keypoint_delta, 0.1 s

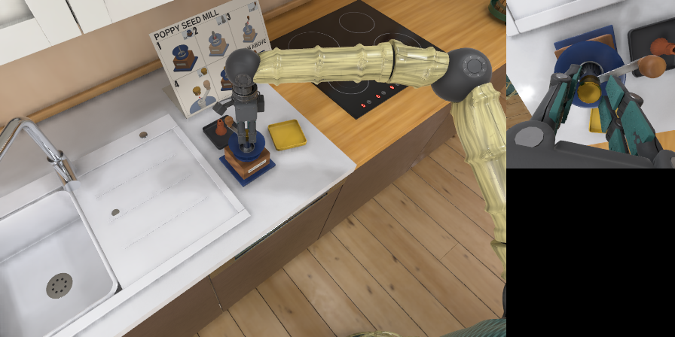R -17 747 612, 1 100 0, -9 0 100, 36. Camera 908, 0 84 54, 100 0 0

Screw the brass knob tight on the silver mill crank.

R499500500524500507476501492
